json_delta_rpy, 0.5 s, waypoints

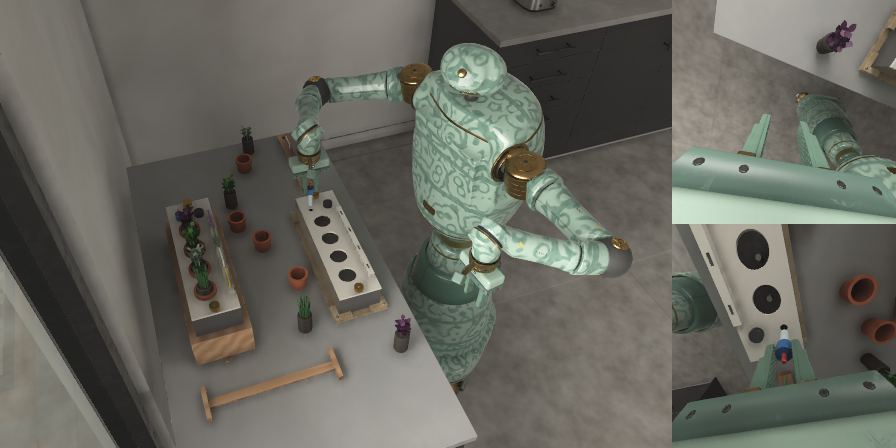R 463 -192 173, 0 -1 -100, 98 -19 0, 22. L 330 408 242, -1 0 -100, -5 -100 0, 38. Base. Camera 1076 1020 1438, -35 -60 -72, -87 50 0

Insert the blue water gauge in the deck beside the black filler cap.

{"right": {"position": {"x": 0.3, "y": 2.0, "z": -12.2}, "grip": 0.00}, "left": {"position": {"x": -0.1, "y": -0.2, "z": 0.1}}}
